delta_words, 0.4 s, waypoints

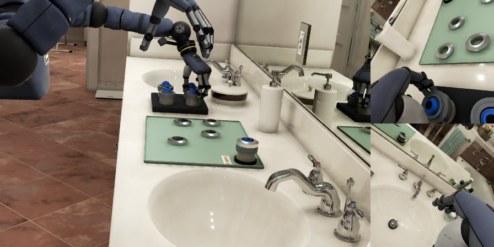R -7 162 1024, 0 100 0, 100 0 -1, 96, tips 15 -12 123, 21 106 124, 4 106 125, -13 107 122, -28 104 102. L 63 432 1778, 0 100 1, -70 -1 72, 50, tips 16 -14 125, 23 -79 125, 6 -79 125, -10 -42 57, -22 -42 52. Base. Camera 497, 2 29 96, 100 -8 0

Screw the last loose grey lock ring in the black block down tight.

R right 1 away 1 tipaway 0 L cw 48 close 14t498484498i499506499m500507498r500499499l501501501 B500500500
